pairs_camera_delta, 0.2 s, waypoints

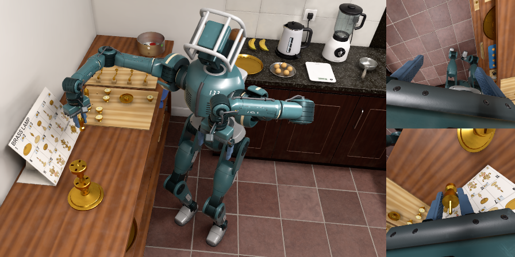R -507 -27 1631, -3 73 69, -61 53 -59, 29. L 79 76 1336, -4 73 68, -82 -42 39, 110. Base. Camera 1407, 4 -73 -68

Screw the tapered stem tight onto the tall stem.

R: position x=+11 y=+75 z=-108 rotation rx=+2.2 ry=-37.7 rz=-35.2 grip=-28 | L: position x=+0 y=+0 z=+0 rotation rx=+0.0 ry=+0.0 rz=+0.0 | base forward=+0 left=+0 turn_left=+0.0
